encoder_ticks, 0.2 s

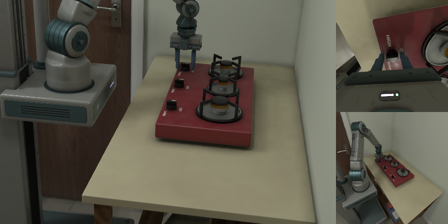R joints -58 32 -22 114 19 37 -61, 413 300 900, 1 0 -100, 100 -8 1, 46. Torso joints 526. Base. Camera 597 -1652 1627, -11 90 -42, 99 14 3
1385,2416,1796,3340,2265,2471,1352,46,526,0,0,2048

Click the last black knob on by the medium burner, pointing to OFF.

1379,2411,1789,3338,2266,2480,1352,46,527,0,0,2048
